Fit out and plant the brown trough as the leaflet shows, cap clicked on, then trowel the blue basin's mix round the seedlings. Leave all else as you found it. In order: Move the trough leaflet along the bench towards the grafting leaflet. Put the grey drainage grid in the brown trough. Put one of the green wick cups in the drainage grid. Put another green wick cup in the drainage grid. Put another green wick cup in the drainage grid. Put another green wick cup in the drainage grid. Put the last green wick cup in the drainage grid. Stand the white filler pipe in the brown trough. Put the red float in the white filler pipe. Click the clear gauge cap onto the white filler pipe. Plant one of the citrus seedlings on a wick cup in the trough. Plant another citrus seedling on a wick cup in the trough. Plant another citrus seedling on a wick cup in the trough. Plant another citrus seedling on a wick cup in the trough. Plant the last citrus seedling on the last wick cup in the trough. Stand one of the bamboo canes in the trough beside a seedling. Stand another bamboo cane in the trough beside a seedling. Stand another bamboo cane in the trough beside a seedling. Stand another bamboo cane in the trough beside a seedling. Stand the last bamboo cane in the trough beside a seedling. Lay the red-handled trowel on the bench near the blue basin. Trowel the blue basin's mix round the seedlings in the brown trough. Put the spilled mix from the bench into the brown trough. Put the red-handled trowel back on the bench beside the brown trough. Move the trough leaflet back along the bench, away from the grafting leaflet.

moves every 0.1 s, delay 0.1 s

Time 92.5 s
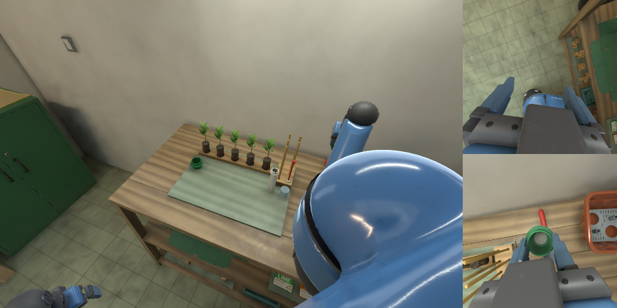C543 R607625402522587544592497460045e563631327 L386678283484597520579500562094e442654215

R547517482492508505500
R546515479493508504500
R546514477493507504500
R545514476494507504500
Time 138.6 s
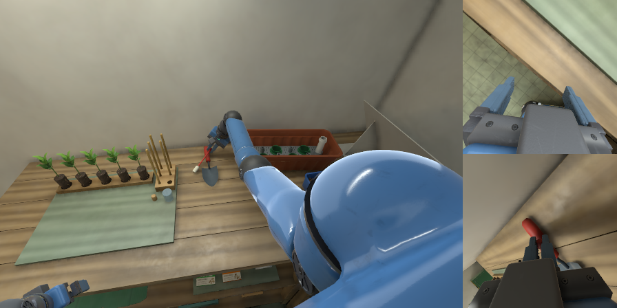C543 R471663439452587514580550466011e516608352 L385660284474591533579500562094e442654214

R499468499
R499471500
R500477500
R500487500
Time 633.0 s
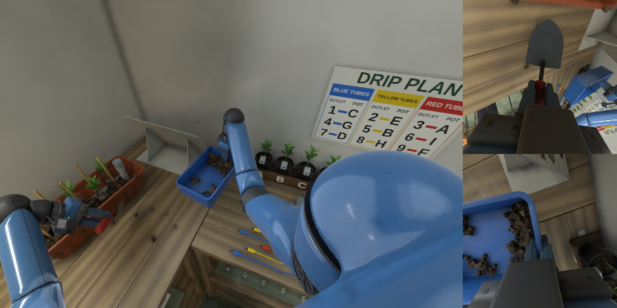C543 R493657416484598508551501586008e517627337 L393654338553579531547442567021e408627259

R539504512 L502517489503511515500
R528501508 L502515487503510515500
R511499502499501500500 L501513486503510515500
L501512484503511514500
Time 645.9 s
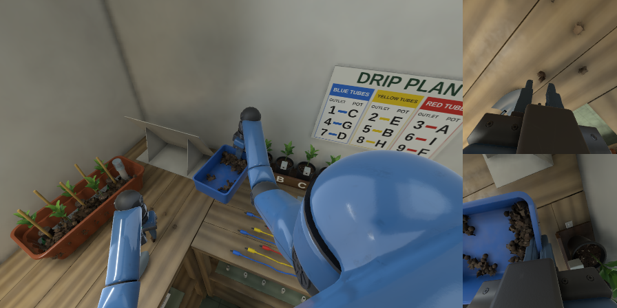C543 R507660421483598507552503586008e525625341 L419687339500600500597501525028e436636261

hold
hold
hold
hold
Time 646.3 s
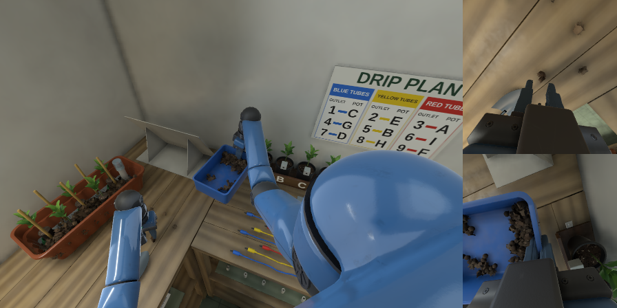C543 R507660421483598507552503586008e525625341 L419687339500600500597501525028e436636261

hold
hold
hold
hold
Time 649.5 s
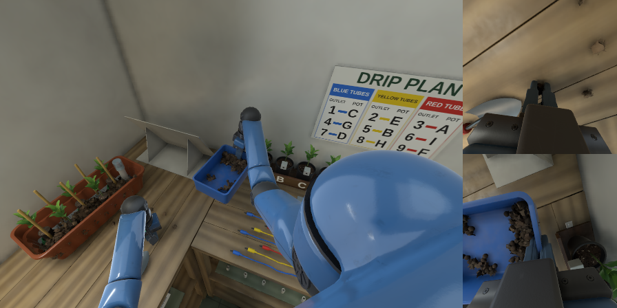C543 R507660421483598507552503586008e525625341 L420697341500600499587500548012e436635263

hold
hold
hold
hold
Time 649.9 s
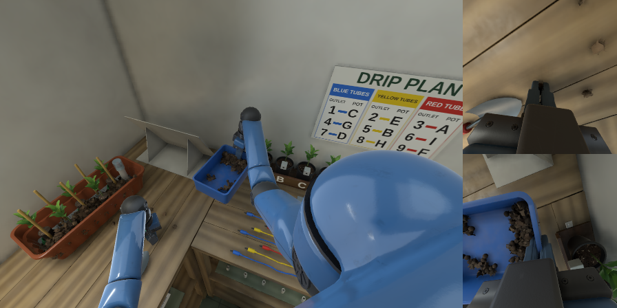C543 R507660421483598507552503586008e525625341 L420697341500600499587500549008e436635263

hold
hold
L501499499
hold
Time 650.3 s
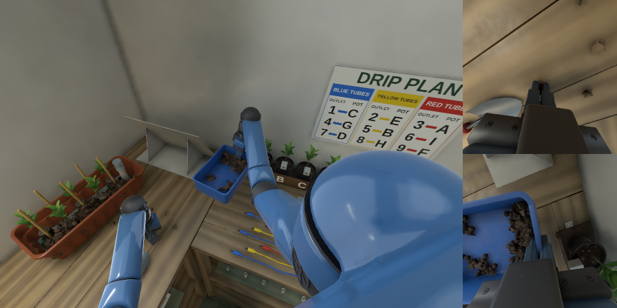C543 R507660421483598507552503586008e525625341 L420697341500600499587500549008e436635263

hold
hold
hold
hold
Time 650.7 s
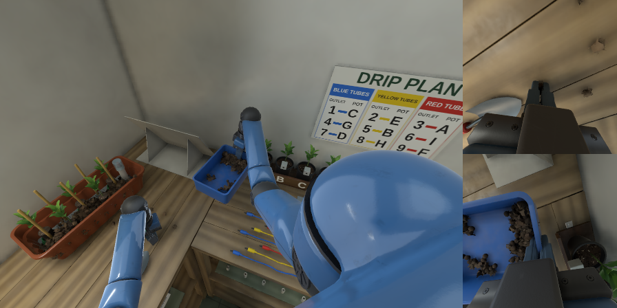C543 R507660421483598507552503586008e525625341 L420697341500600499587500548008e436635263

hold
hold
hold
hold
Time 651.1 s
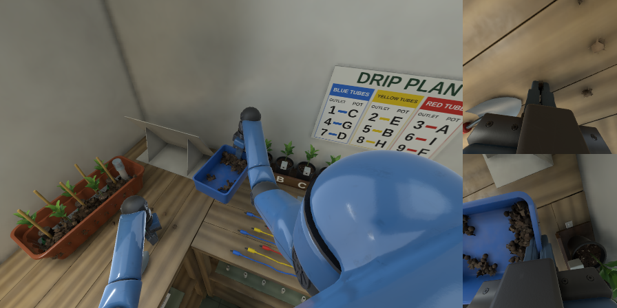C543 R507660421483598507552503586008e525625341 L420697341500600499587500548008e436635263

hold
hold
L498497500501499500500
L488481503503497502500
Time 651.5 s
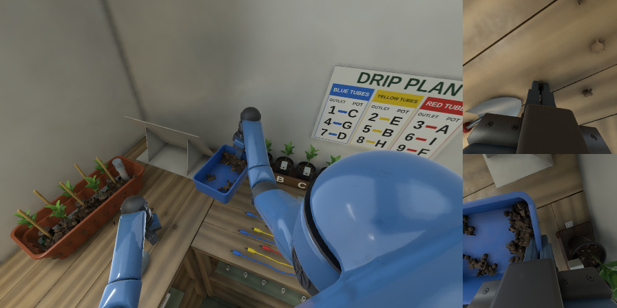C543 R507660421483598507552503586008e525625341 L420697341500600499587500548008e436635263

L476465506505494503500
L467461509507491504500
L461464510508490505500
L458467510508489506500
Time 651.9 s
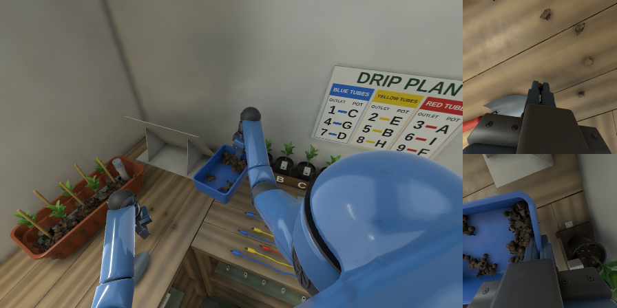C543 R507660421483598507552503586008e525625341 L410685343496600507583499556008e433635262

L457470511508489507500
L454473512508488508500
L452476512508487509500
L451479512508487510500
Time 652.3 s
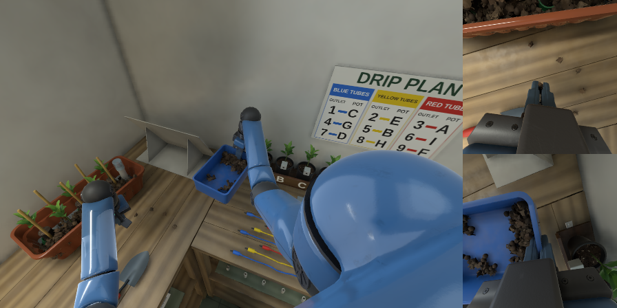C543 R507660421483598507552503586008e525625341 L391671349484597517572500570008e427631265

L450483512508488510500
L450489511508488510500
L452495511507488510500
L464507508505491508500
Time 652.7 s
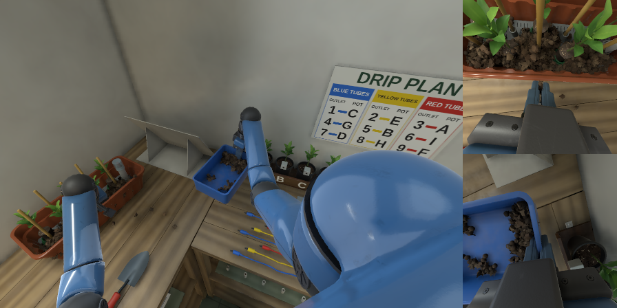C543 R507660421483598507552503586008e525625341 L369664354466591524557500582008e420626268

L480517504503494505500
L491514501
L498504500501500501500
hold
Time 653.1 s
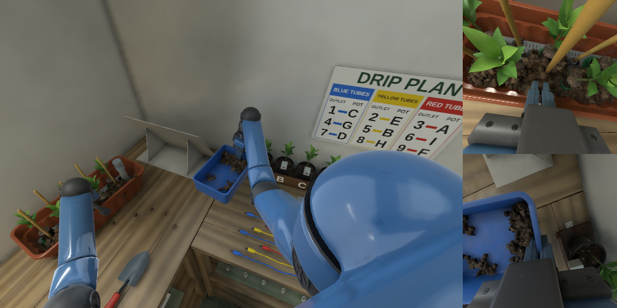C543 R507660421483598507552503586008e525625341 L357669357457587524548500588008e417622270

hold
hold
hold
hold
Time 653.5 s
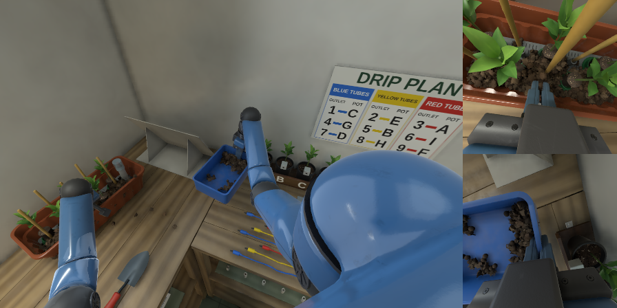C543 R507660421483598507552503586008e525625341 L357669357456587525549500587008e417622270

hold
hold
hold
hold
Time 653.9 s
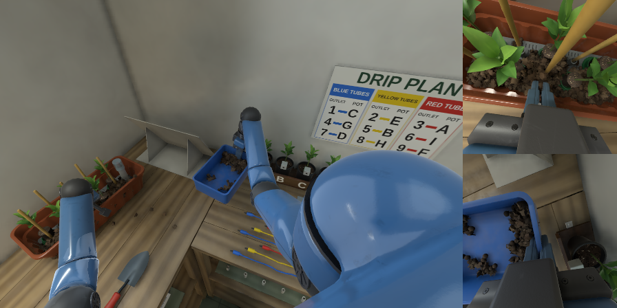C543 R507660421483598507552503586008e525625341 L358669357456587525549500587008e417622270

hold
hold
hold
hold
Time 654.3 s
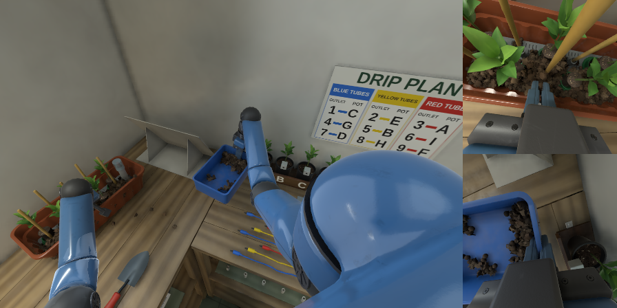C543 R507660421483598507552503586008e525625341 L358669357456587525549500587008e417622270

hold
L500499500500500500518
hold
hold
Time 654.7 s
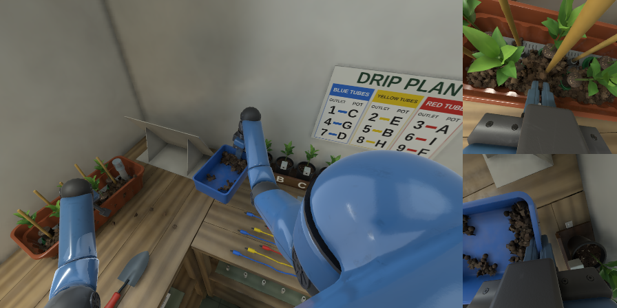C543 R507660421483598507552503586008e525625341 L357669357456587525549500587008e417622270

hold
hold
hold
L501498499
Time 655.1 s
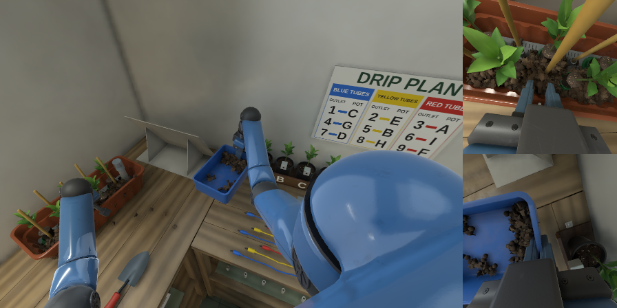C543 R507660421483598507552503586008e525625341 L357669357456587525549500587026e417622270

L504483501500501500500
L509464503499503500500
L521469506499509499500
L535487508498515498503
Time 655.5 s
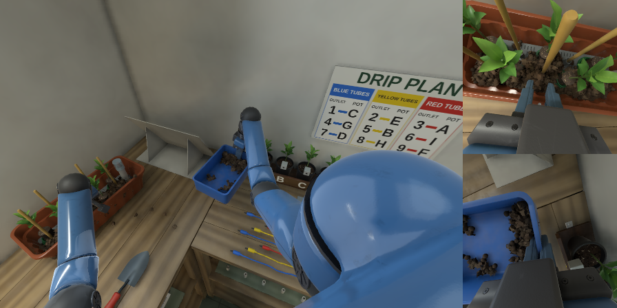C543 R507660421483598507552503586008e525625341 L360661357457587525551500586026e418622271

L542506510497518497500
L542519510498518497500
L540529510498517497500
L538536509498516498500
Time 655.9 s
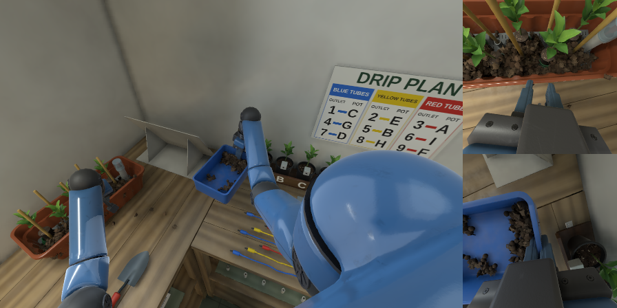C543 R507660421483598507552503586008e525625341 L376662362468589532571500571029e423625270

L534541507498515498500
L530544506498513498500
L520540505499509499500
L510534504500505499500
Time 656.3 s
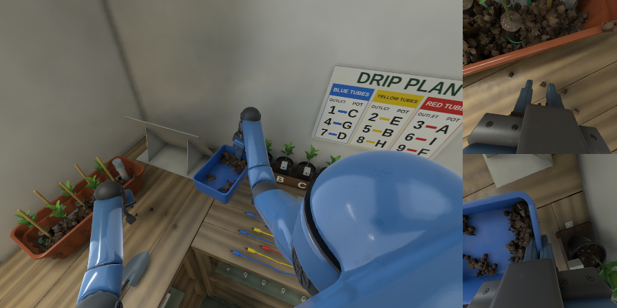C543 R507660421483598507552503586008e525625341 L392680366478591535585500553029e428628269

L502525504500502500500
L498517505
L497514505
L496512504
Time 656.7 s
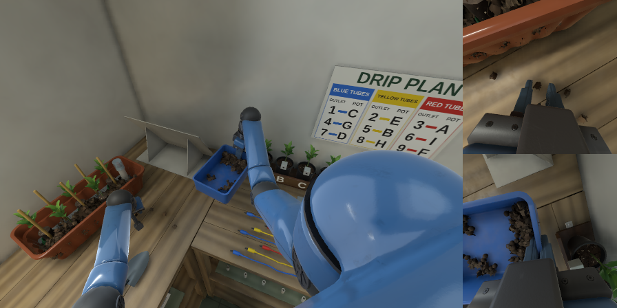C543 R507660421483598507552503586008e525625341 L394692368480591535587501549029e428626271

L498508502
hold
hold
L500500499500500500497
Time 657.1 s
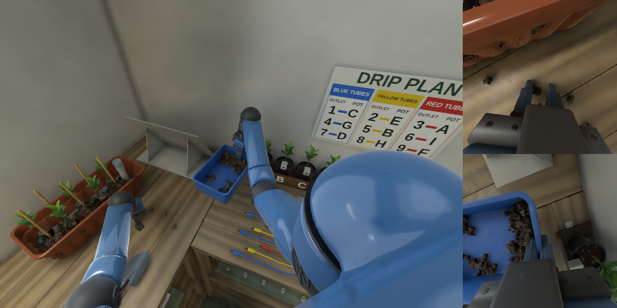C543 R507660421483598507552503586008e525625341 L393696369480591535587501549029e427622274

hold
hold
hold
hold
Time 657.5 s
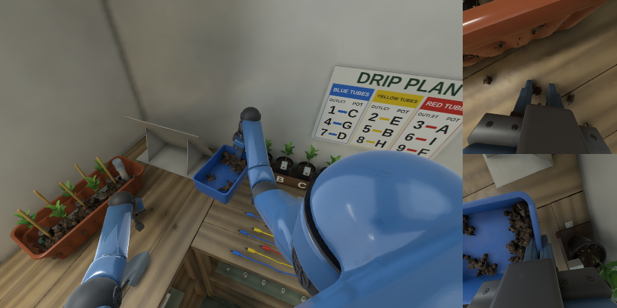C543 R507660421483598507552503586008e525625341 L393696369480591535587500549029e427622274

L500500499500500500497
hold
L499500499500500500497
hold
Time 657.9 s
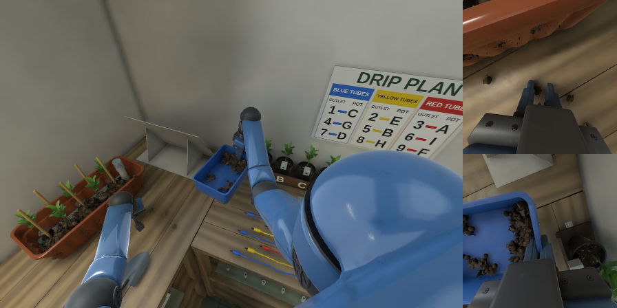C543 R507660421483598507552503586008e525625341 L393696369480591536587500549023e427622274

L499500500500500500497
L500499500
L500499500500500500497
hold
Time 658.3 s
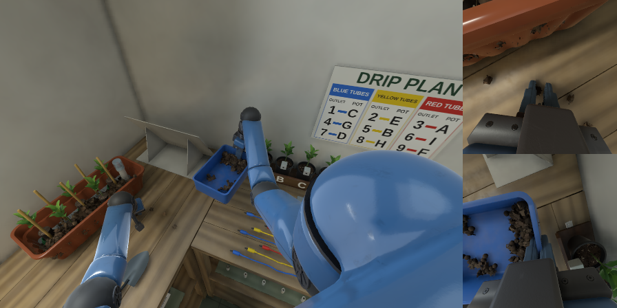C543 R507660421483598507552503586008e525625341 L393696369480591535587500549017e427622274

L500499500500500500497
hold
hold
hold
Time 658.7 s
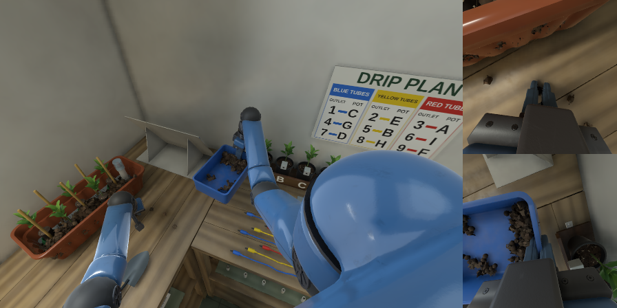C543 R507660421483598507552503586008e525625341 L393696369480591535587500549011e427622274

hold
hold
L500500500500500500503
L500500499500500500503
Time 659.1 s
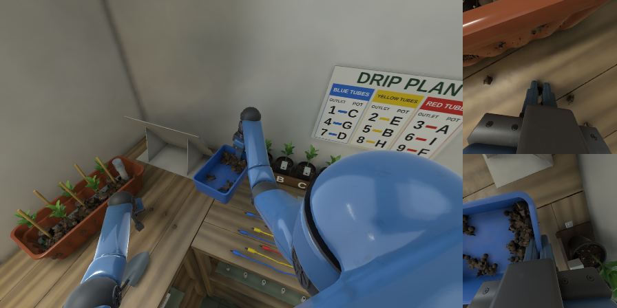C543 R507660421483598507552503586008e525625341 L393696369480591535587500549011e427622274

L500499499500500500503
L500499499500500500497
L500500500500500500497
hold
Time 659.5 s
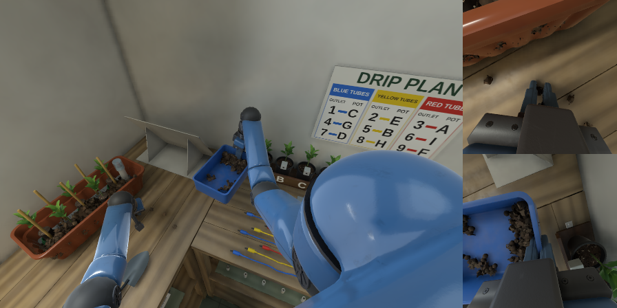C543 R507660421483598507552503586008e525625341 L393696369480591535587500549014e427622274

hold
L500499500500500500497
hold
hold
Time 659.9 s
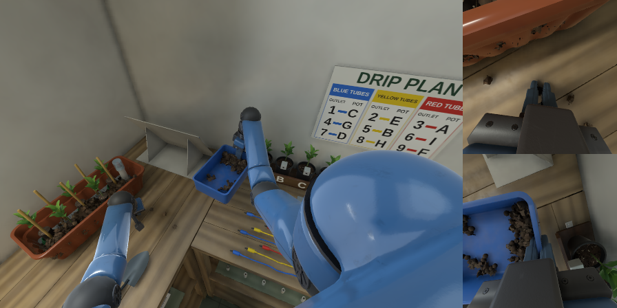C543 R507660421483598507552503586008e525625341 L393696369480592535587500549011e427622274

hold
hold
hold
L500500499
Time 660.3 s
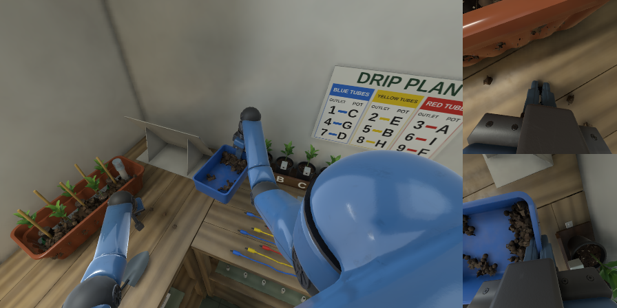C543 R507660421483598507552503586008e525625341 L393696369480592535587500549009e427622274

hold
hold
hold
hold
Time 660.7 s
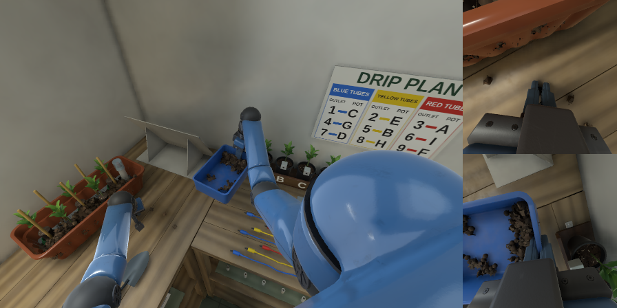C543 R507660421483598507552503586008e525625341 L393696369480591535587500549009e427622274

hold
hold
hold
L496479498501498501500
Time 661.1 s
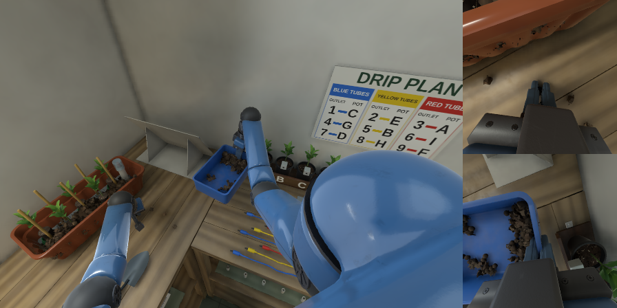C543 R507660421483598507552503586008e525625341 L393696369480591535587500549009e427622274

L490458496501495501500
L484453492501492501500
L480455489502489501500
L476459487502487501500
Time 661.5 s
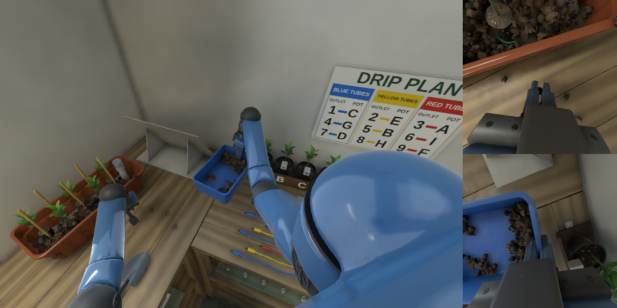C543 R507660421483598507552503586008e525625341 L389682367476591535584501555009e427626271

L471463485502485502500
L466472486502483502500
L460481487502483502500
L457489489502483503500
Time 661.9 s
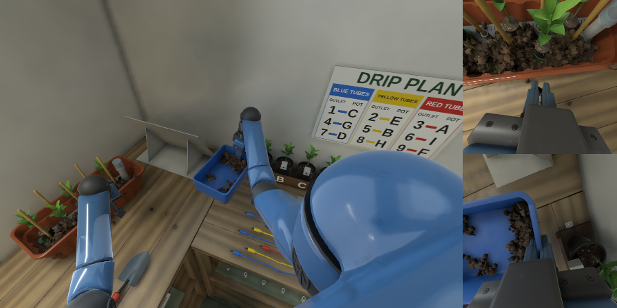C543 R507660421483598507552503586008e525625341 L376666362467589532569500572009e424626269

L459497490502484503500
L471509492502489502500
L484517494501493502500
L494513497
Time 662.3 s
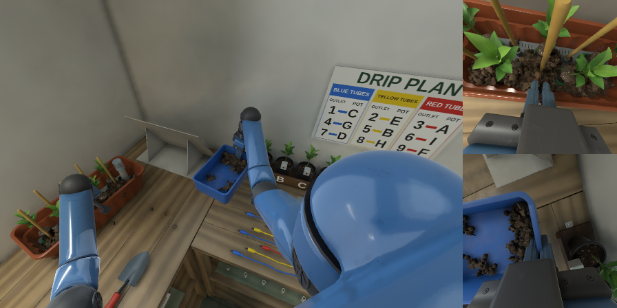C543 R507660421483598507552503586008e525625341 L359665357458587526551500586009e418623270

L499503499
hold
hold
hold
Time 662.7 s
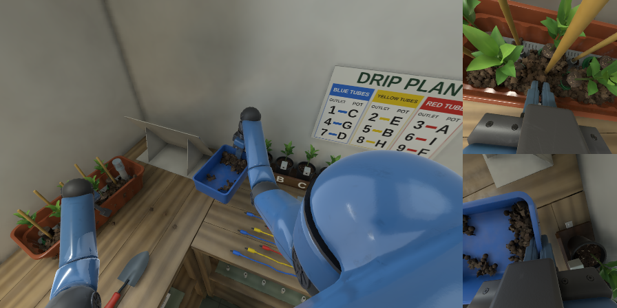C543 R507660421483598507552503586008e525625341 L358669357456586525549500587009e418623270

hold
hold
hold
hold
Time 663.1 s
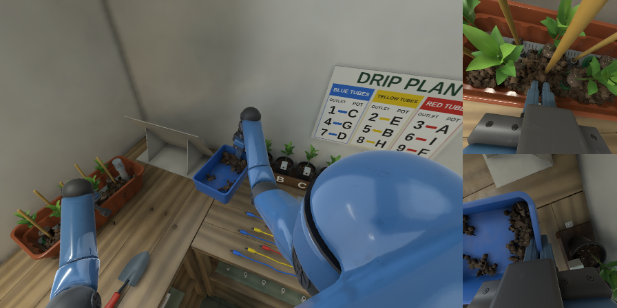C543 R507660421483598507552503586008e525625341 L358669357456586525549500587009e418623270

hold
hold
hold
hold
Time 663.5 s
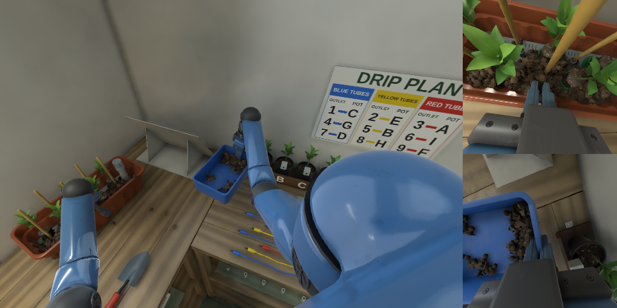C543 R507660421483598507552503586008e525625341 L358669357456586525549500587009e418623270

L500499499500500500517
hold
hold
L500500500
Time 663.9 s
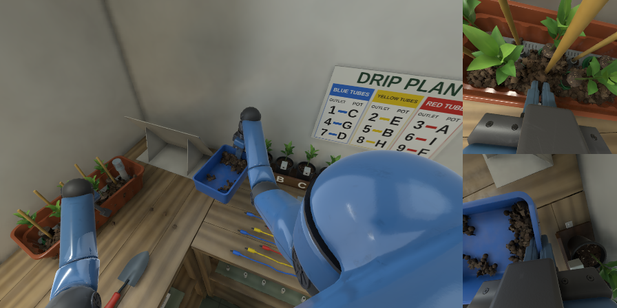C543 R507660421483598507552503586008e525625341 L358669357456586525549500587009e418623270

hold
hold
L500497499
L503482500500501500500
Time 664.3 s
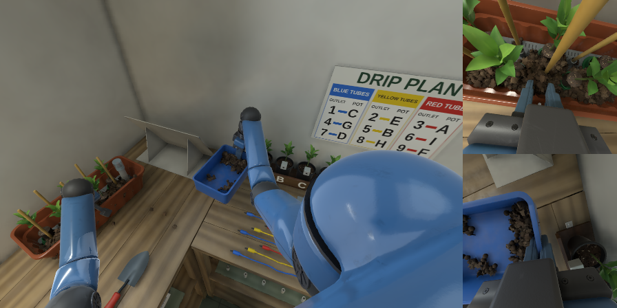C543 R507660421483598507552503586008e525625341 L358669357456586525549500587026e418623270

L509468502500503500500
L524480507501507500503
L539502511500512500500
L546515513500514500500
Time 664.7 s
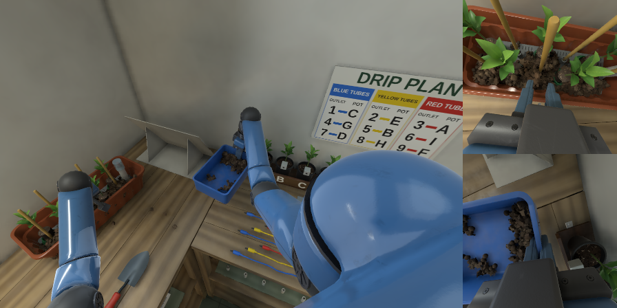C543 R507660421483598507552503586008e525625341 L363660358457586528554499584026e420624270

L546518514500514501500
L545521513500514501500
L544522513501514500500
L543523512501513500500
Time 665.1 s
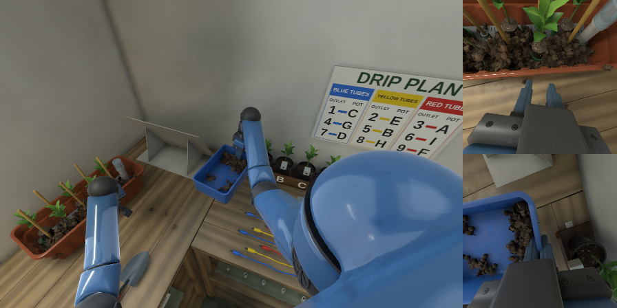C543 R507660421483598507552503586008e525625341 L383668364463586536571501571029e428629268

L542525512500513500500
L540528511500513500500
L537529511501511500500
L525527509501507500500
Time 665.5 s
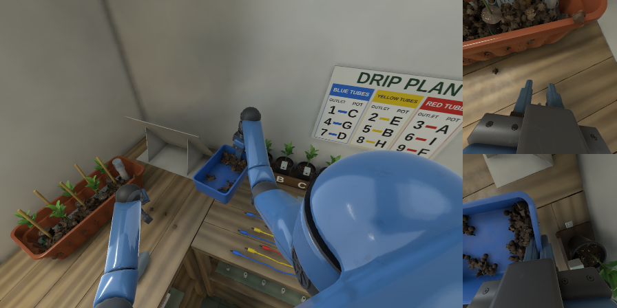C543 R507660421483598507552503586008e525625341 L402680370471586543584501555029e435632267

L510524506500504500500
L501518506
L497514506
L496511506
